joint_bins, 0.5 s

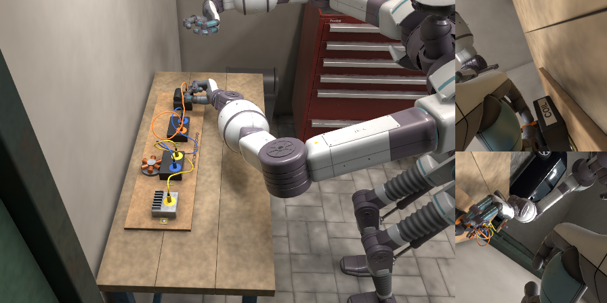R joints 105 64 -83 67 2 80 -12, 827 -401 255, 71 70 9, -70 71 0, 11, tips 24 36 133, 26 81 135, 8 54 93. L joints 106 16 -101 89 -23 -22 26, 841 -260 68, 93 -27 -24, 27 96 -3, 0, tips 25 -44 133, 27 -68 137, 9 -56 79. Torso joints 419. Base. Camera 657 1020 972, 1 -73 -68, -100 -3 1

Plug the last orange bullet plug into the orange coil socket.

128 127 128 127 128 128 128 25 128 128 128 128 128 128 128 128 128 122 129 131 125 123 131 128 0 128 128 128 128 128 128 128 128 128 128 128 128 128
